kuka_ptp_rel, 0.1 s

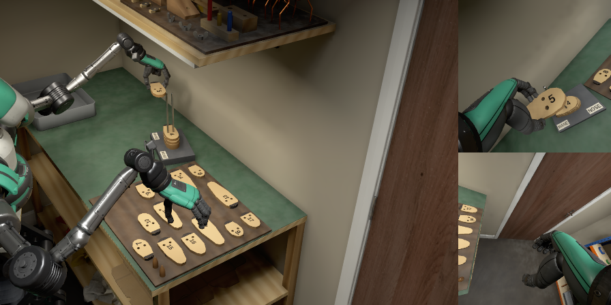R joints 80 66 -45 101 -115 94 -143, 524 -362 348, 1 0 -100, 98 -21 1, 61, tips 15 9 124, 21 85 126, 4 85 125, -12 86 122, -28 88 109. L joints 64 52 -13 66 50 -87 -8, 586 523 286, 2 0 -100, -100 -7 -2, 45, tips 15 -15 125, 24 -76 125, 6 -73 125, -10 -43 56, -22 -42 51. Torso joints 297. Base. Camera 329 -1376 1248, 24 80 -56, 96 -27 3

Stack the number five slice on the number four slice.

R: PTP_REL {A1 0.01, A2 0.03, A3 0.02, A4 0.08, A5 0.02, A6 0.03, A7 0.04}
R: GRIP(62.1)
L: PTP_REL {A1 2.68, A2 -1.77, A3 -1.29, A4 -3.75, A5 -1.28, A6 1.05, A7 -1.13}
L: GRIP(30.4)
